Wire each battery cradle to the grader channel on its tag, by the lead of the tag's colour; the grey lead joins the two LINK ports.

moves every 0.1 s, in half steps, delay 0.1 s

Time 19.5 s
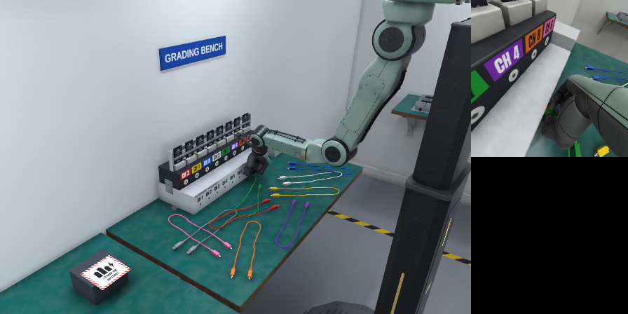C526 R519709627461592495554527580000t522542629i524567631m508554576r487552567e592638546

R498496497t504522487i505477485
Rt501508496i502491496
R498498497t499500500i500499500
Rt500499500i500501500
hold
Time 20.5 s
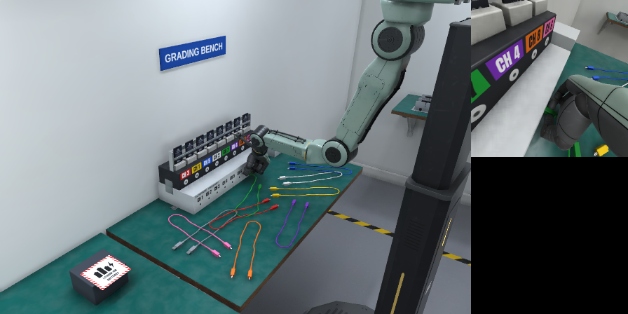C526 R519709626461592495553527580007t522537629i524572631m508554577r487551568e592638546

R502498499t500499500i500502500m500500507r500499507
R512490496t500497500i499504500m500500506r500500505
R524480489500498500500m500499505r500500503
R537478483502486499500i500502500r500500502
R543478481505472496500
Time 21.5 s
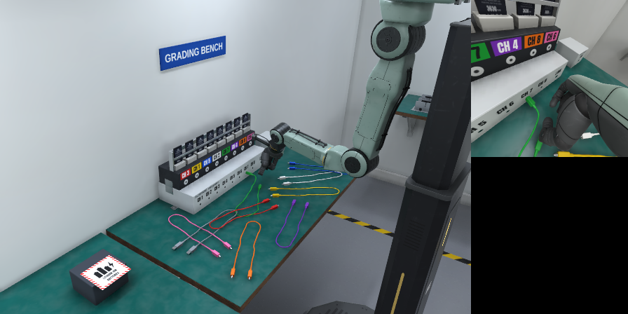C526 R533702619470595488517518597014t522533629i523580631m508552590r487549580e608642533

R530498483513450498500
R530500483512452499500
R528500484510456500500
R526500485510458500500
R526500485510462500500
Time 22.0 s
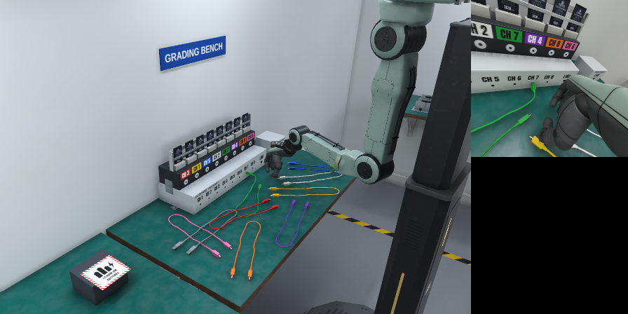C526 R542702615478597486471507595014t522533629i523580631m508552590r487549580e616643524

R526502485507466500500
R523502488506470501500
R520502487504476502500
R520502487504480502500
R517500490504484502500
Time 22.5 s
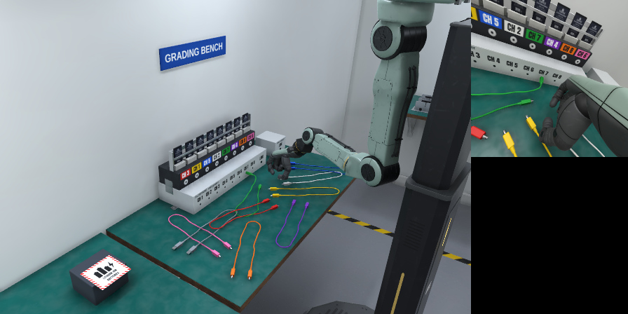C526 R549702611482597487443500582014t522533629i523580631m508552590r487549580e618642519

R514500492503488500500
hold
hold
R500500500
hold
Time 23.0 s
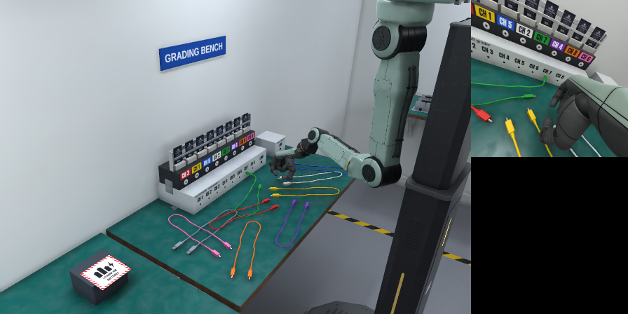C526 R552702609482598488436498577014t522533629i523580631m508552590r487549580e619642517

R499502498
R491514492498502501500
R481524484498506501500
R474532479500510500500
R474538479500512500500
R482538483500508500500
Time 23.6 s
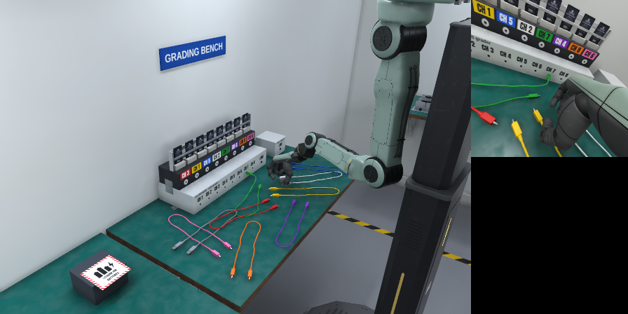C526 R548707606481597488439498579014t522533629i523580631m508552590r487549580e620642516

R490536490500504500500
R495528496
R498518501t500502500i500498500
R500510500t500505500i500495500
Ri500495500
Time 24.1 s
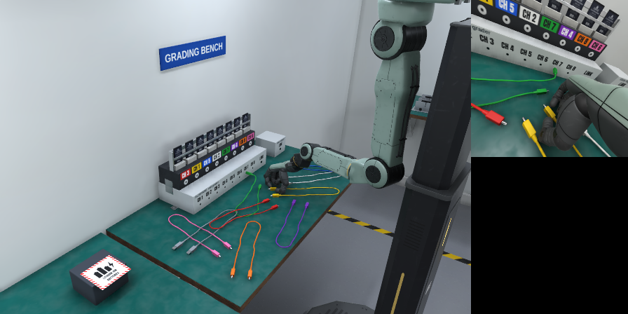C526 R545715604481597488443499582014t522533628i523580631m508552590r487549580e621642517

Ri501495500
Ri501495500
Ri501495500
Ri500495500
Rt500504501i500495500
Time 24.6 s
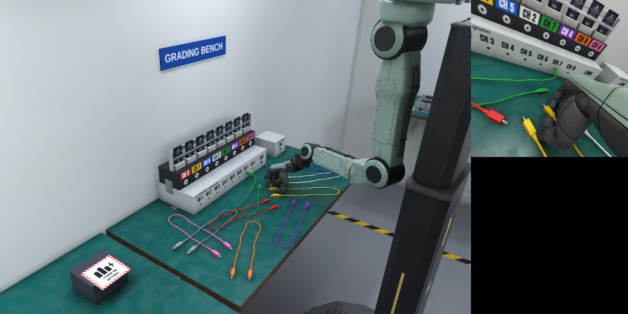C526 R546715604481597488443499582008t522535628i524572631m508552590r487549580e621642516

Rt500504501i501495500
Rt500505501i501495500
Rt500502500i500498499
Rt501508497i501494496m500500497r500500497
Rt501513495i502490493m500499496
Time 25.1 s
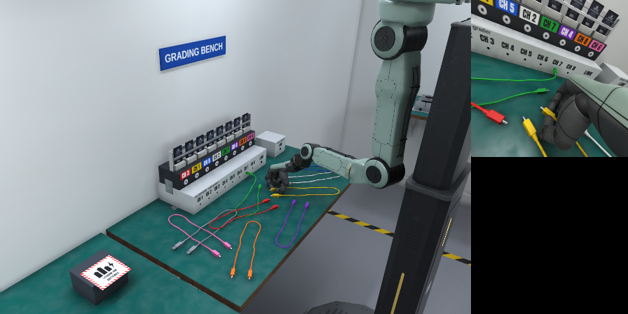C526 R545715604481597488443499582003t523537628i525567631m508552590r487549580e621642516

Rt501513495i502488493m500500496r500500496
Rt501514496i502488494m500500496r500500497
R500506503t501514495m500500496r500500497
Rm500500496r500500497
Rm500500496r500501497
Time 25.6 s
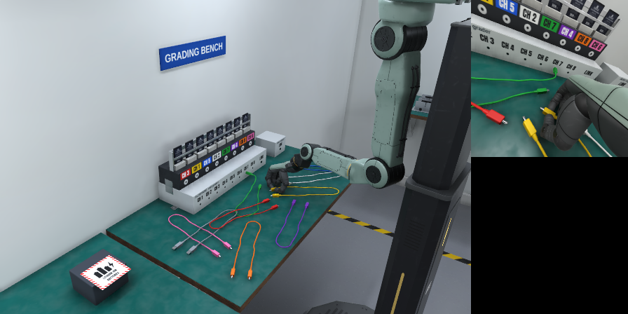C526 R545715604481597488443499582000t523539627i525565630m508552583r487549574e621642517

Rm500500496r500501497
R498504501
R498488501i502488493m500501497r500501497
R494470499498500501500
R479456486488506501500t502511495i501489493m500501498r500501498
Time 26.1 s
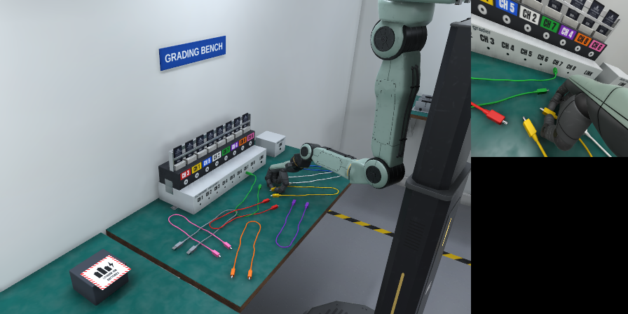C526 R545714604481597488443499582000t522540628i526565630m508552577r487550570e621642516

R462454469477512500500t502506498i497493496m500501499r500501498
R445464456470516497500t502505498
R435476449465520493500t503507497
R433486447463526490500t503509496i502491495
R437492449466532488500t503511496i502490494
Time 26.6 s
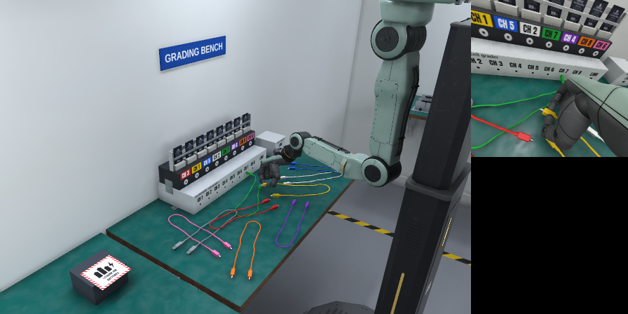C526 R534704594480593470454518587001t522539628i525565631m508554576r487552567e619642521

R440494450470536487500t502512495i502489493
R441494451475538484500t503514494i503487492r500500501
R443494453480540483500
R443494453485542484500
R445494453492542483500
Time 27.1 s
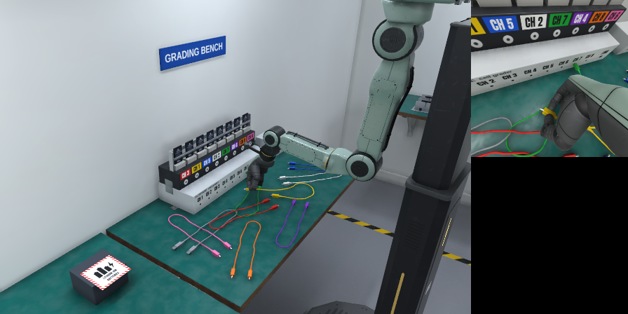C526 R517702579479586454490545589001t522540628i525565631m508554576r487552567e608642531

R445494453497544482500
R444494452502546483500
R443492450508546487500
R441494451510544490500
R440496453514542492500
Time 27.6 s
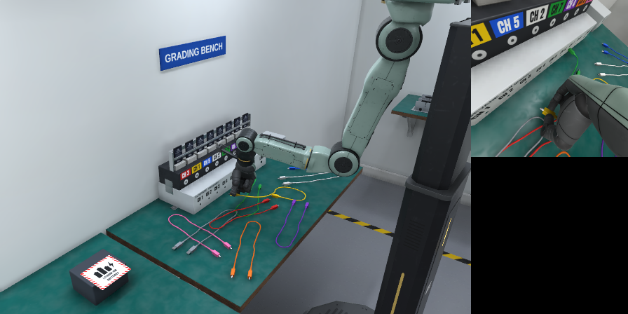C526 R501700566473590465535543583001t522540628i525565631m508554576r487552568e592640533

R442500456515538494500
R444504462515534496500
R448508474513526500500
R456514485511520502500t502512494i502489493
R469516495507514500500t503513494i503487492
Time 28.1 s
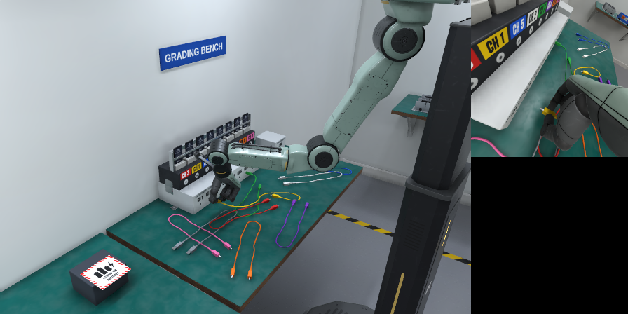C526 R485701556469594488564530571001t523540628i525565631m508554576r487552568e572633530

R480514503506508501500
R490508503t502512495i502489494
Rt502510495i502490494r500500499
Rt501506498i501494497
R500500500t502505498i501495497
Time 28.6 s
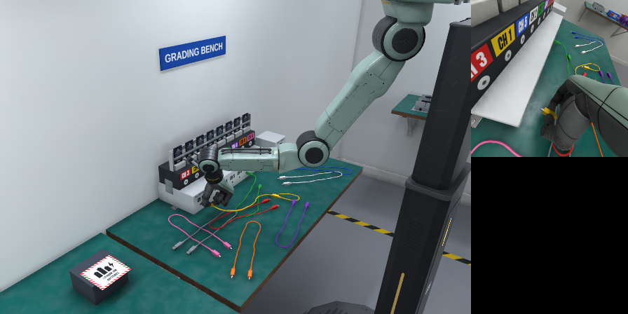C526 R480704556468595495569527568001t523540628i525565631m508554576r487552567e564629529

hold
R498502501
R494508505501494502500
R489514508504486505500
R486516511505482506500
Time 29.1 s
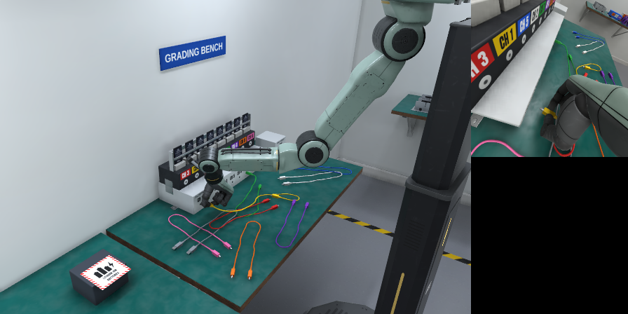C526 R479705556468594494567527569001t523539628i525566631m508554576r487552567e564629529

R486516511505484506500t501506498i501494497r500500501
R487512510504490505500
R487508510
R489502508
R489500506
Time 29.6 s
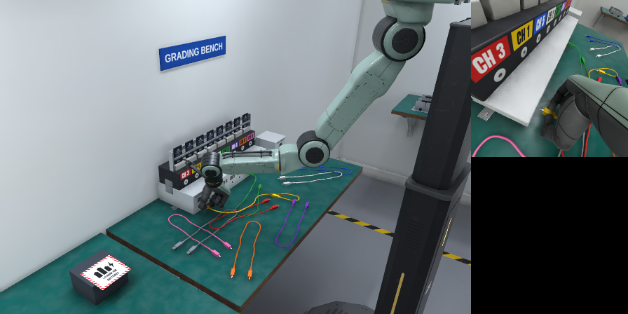C526 R475709559464593493557528577001t522540628i525566631m508554576r487552568e564629530

R492500506
R494500505
hold
Rt503508497i502492496
Rt503509496i502491495
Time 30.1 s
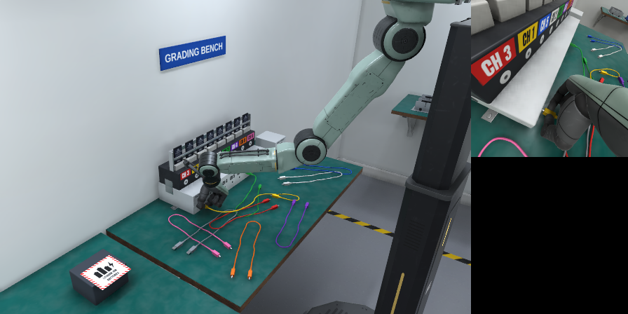C526 R473709560464593493558527577001t522540628i525566631m508554576r487552568e562628530

Rt503511495i502490494
Rt503515493i502486491m500500501
R494498505t504524487i504478484r500500501
R488498507t505527483i505474480
R483498508t506529483i505472479r499500500
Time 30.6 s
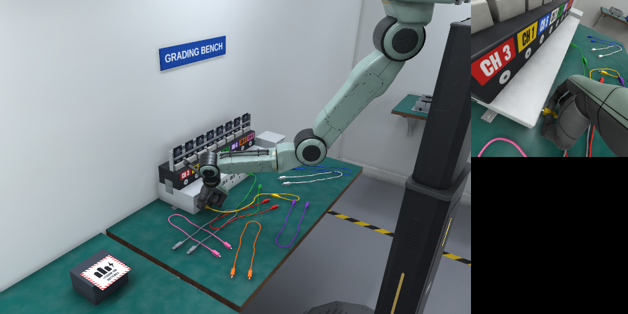C526 R473709560465593493558527577000t522541628i526566631m508554576r487552568e562628530

R482496509r500500499
R480494510m500500499
R477492510
R478494507t506528483
R476496505
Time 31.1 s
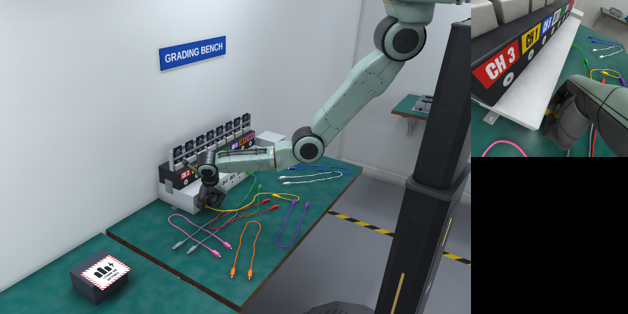C526 R472709561465593493558527577000t520542628i525565631m508554576r486552567e560626531

R478498504
R481498504498498501500
hold
R484496505
hold
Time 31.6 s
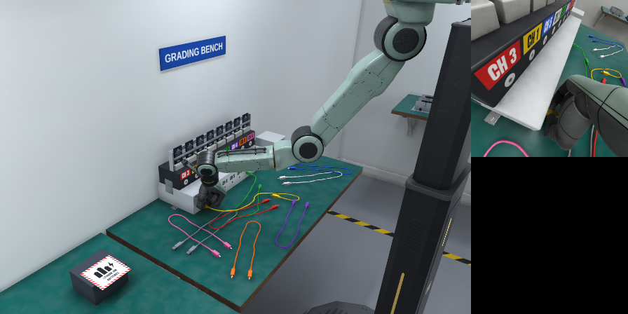C526 R472709561465593493558528577000t518543627i525566631m508554576r486552567e559626531

hold
R486494501
R488494497
R483494498
R478492501
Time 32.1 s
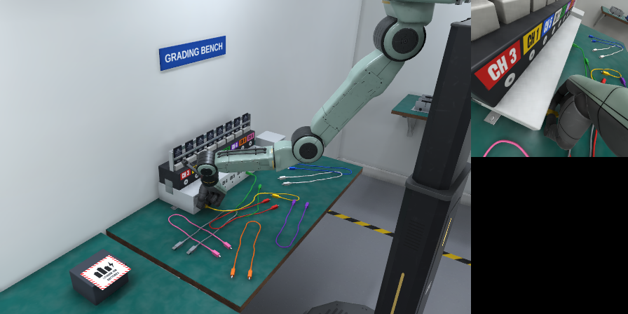C526 R472709561465593493558528577000t518543627i525566631m508554576r486552567e560626531

R475492504
R474492505
R475492506
R479494508
R482494509
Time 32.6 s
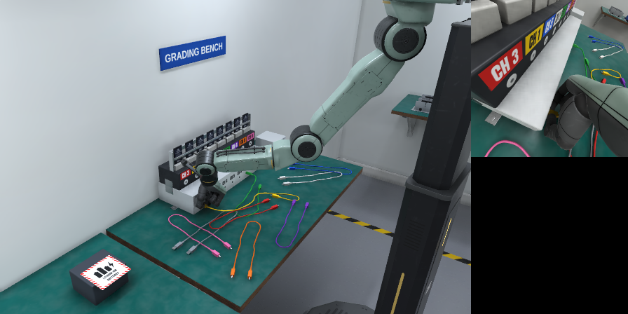C526 R471709562465593493558528576000t517543627i525566631m508554576r486552567e558625531

R482496509
R480498507
hold
R479498506
R478496504
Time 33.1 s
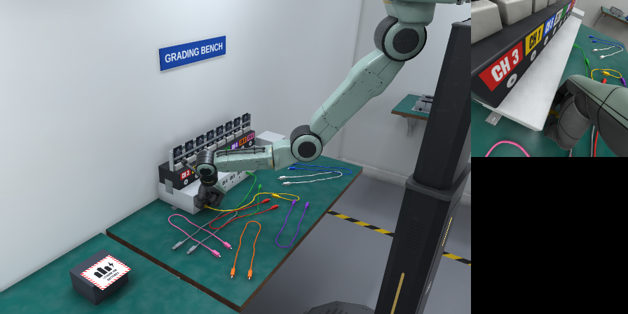C526 R471709562465593493558528576000t517543627i525566631m508554576r486552567e558625531

hold
hold
R487496500
R495496494t507521488i505478485
R496496495t502507497i502491496
Rt499500500i500499500
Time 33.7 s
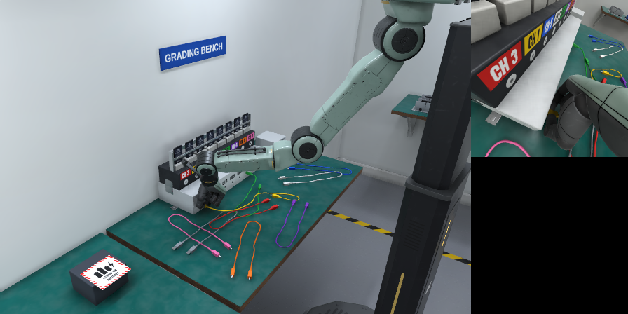C526 R471709562464593493558528576000t518543627i525566631m508554576r486551567e560626531

R495496496t499499500i500500499
Ri500499499
Rt500499499i500499499
Rt500497499i500500499
Rt501493501i499506499m500499504r500499503
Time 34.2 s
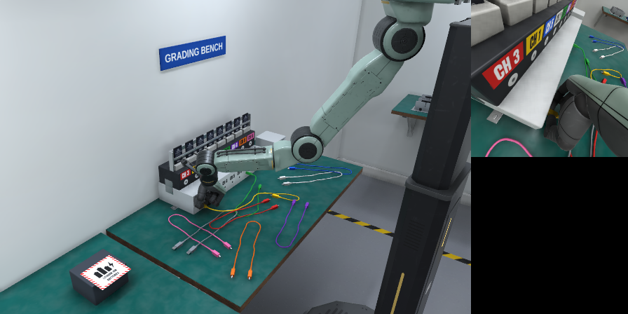C526 R471709561464593493557528577002t517541627i524570632m508554576r486551567e560626531

Rt503495501i499507498m500499507r500499506
Rt504498501i500506498m500500507r500499506
R502498499t503499501i499503500m500500507r500499507
R512492496t502499501i500502501m500500507r500499506
R524484495r500499504
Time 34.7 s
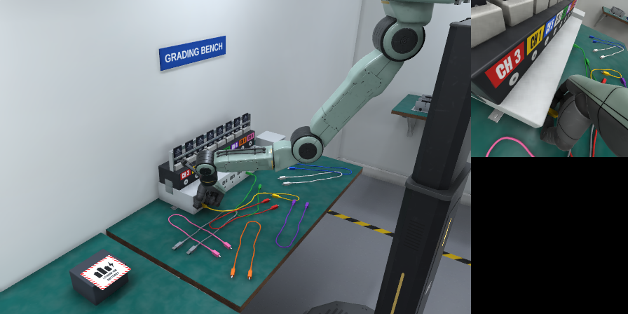C526 R471708561464593493557528577010t521535629i523577630m508553585r487550576e560626531

R542476499497496500500r500499502
R558470507494492499500
R576476528490486497500m500500501
R587486550486480498500
R593494565484474499500
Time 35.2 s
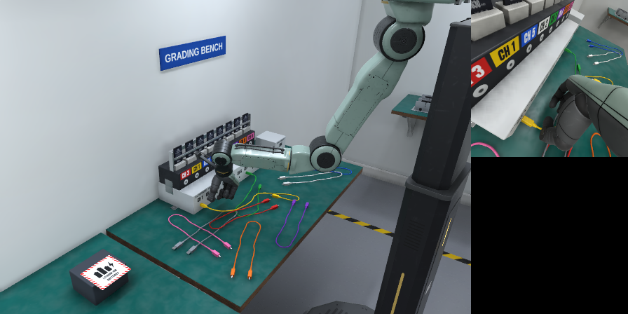C526 R486702564466593485551532580012t522534629i524578631m508553589r487548579e576635531

R595498574484468502500
R592502576486466505500
R588502574492466509500
R584502572497464510500
R581504569503464510500
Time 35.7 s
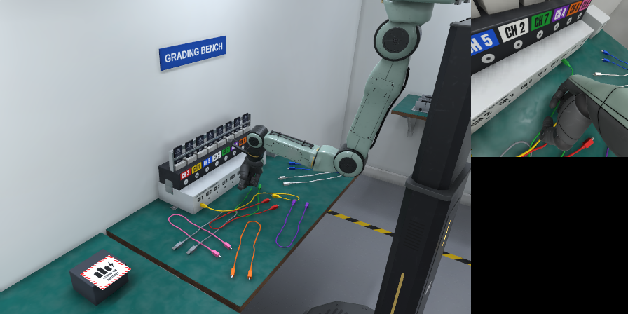C526 R512701583470588463523544587012t522534629i524578631m508553590r487548579e599641534

R581504569510466513500
R584502570515466514500
R585502571521468512500
R585502571524470509500
R587502573529472506500
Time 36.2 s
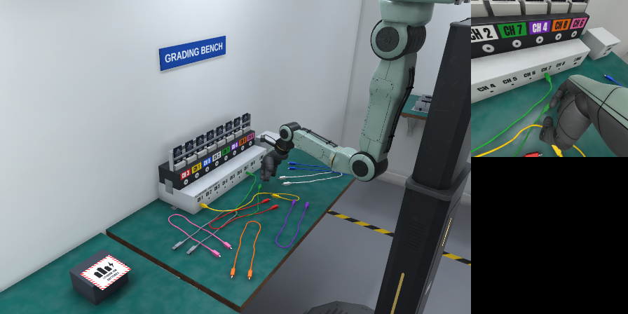C526 R535702603472589464488533593012t522534629i524578631m508553590r487548579e612642529

R587502573532476503500
R584502570533480501500
R577502563529484499500
R565502554523490498500
R555502547519494496500
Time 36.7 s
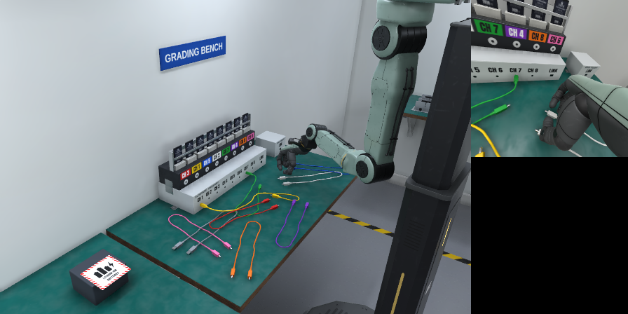C526 R558702623475596485468507595012t522534629i524578631m508553590r487548579e616643524

R543502538514494495500
R533502528509496496500
R522500519508498497500
R509500508
hold
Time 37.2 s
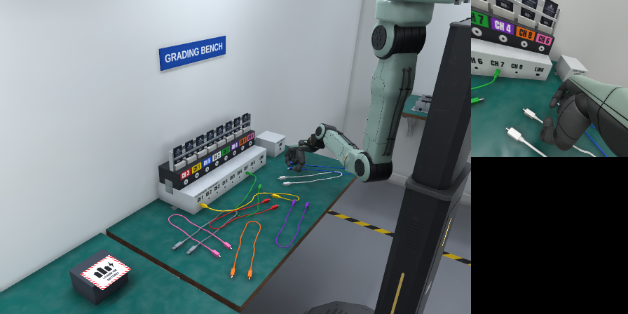C526 R568702632478597494464498593012t522534629i524578631m508553590r487548579e615643525

hold
R485510494
R470522490
R462532489500498500500
R462536489
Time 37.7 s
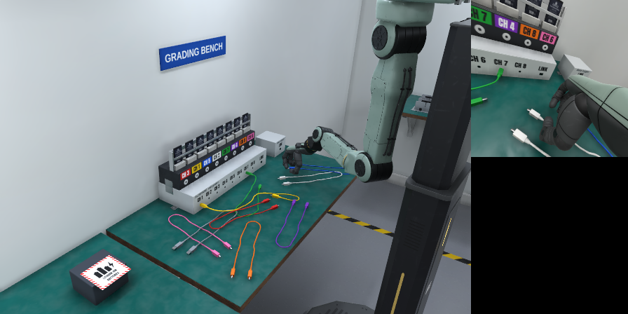C526 R564706630479597493464498593012t522534629i524578631m508553590r487548579e615643525

R473538490500498500500
R485536494
R493528498
R497520500t501502500i500498500
R499518496t501504500i500495500
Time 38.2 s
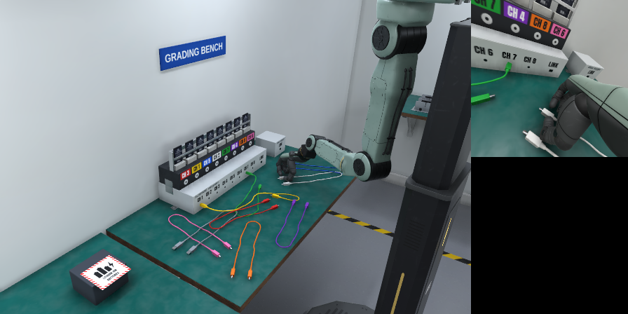C526 R559714629479597493463498593010t521536629i524578631m508553590r487548579e614642527

Ri500495500
Ri501495500
Ri501495500
Rt501502501i501495500
Ri500495500
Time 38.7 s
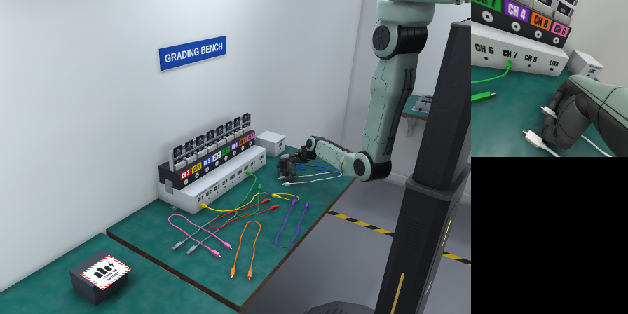C526 R559715629479597493463498593004t522538628i525571631m508553590r487548579e614643527

Rt500503501i500495500
Rt501499501i499500500
Rt501504499i501496498m500500498r500500499
Rt502510496i502491494m500499496r500500496
Rt502514495i502488493
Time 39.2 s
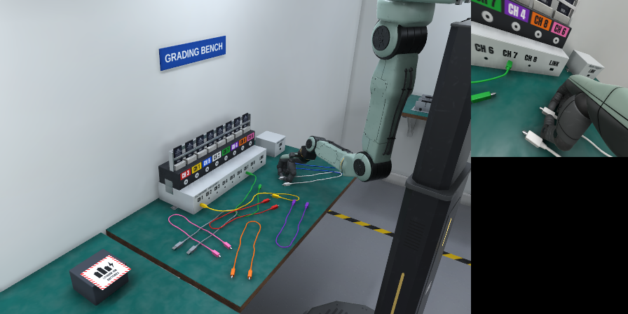C526 R559715629479597493463498593002t522539627i525567630m508553588r487548579e614643527

Rm500500496r500500496
Rt502514495i502488493m500500496r500500497
Rm500500496r500500497
Rm500500496r500501497
Rm500500496r500501497
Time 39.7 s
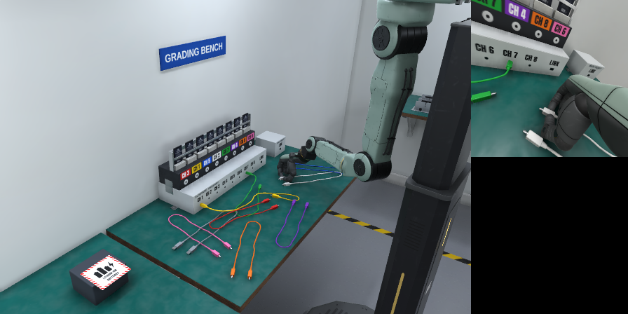C526 R559715628479597493463498593000t521540627i525566630m508552582r487549572e614643527

R498504501
R497486500m500501497r500501497
R493468498497502500500
R480456483493508498500t503510497i502490495m500501498r500501498
R465454463488514497500t502508498i501492496m500501498r500502499
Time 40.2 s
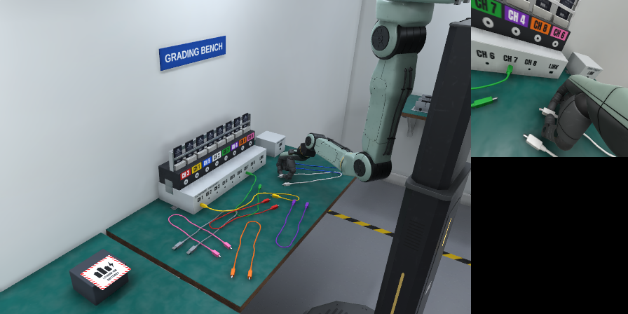C526 R557710628479597492465500594000t521540627i525566630m508553577r487550568e615643526

R451466451481520494500t502506498i501493496
R439478445478524494500t502508497i502491495
R433486440475528494500t502510496i502490494
R432492436474534495500t503512495i503488493
R430494433472538496500t503513494i503486492
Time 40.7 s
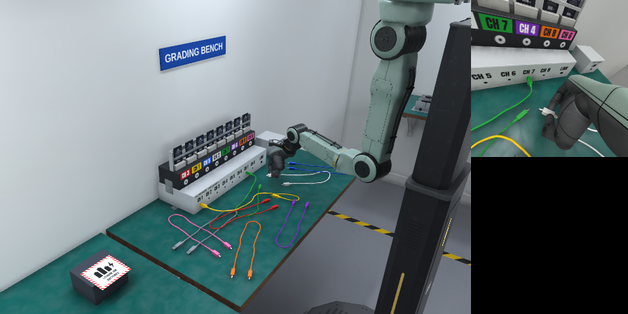C526 R542703612481596478488520597001t521541628i525567631m508554575r487552567e614643527

R425492429472540499500
R423494427476542501500t503514494i501485491
R425494429483544500500
R426494428491542502500
R425494426496542501500
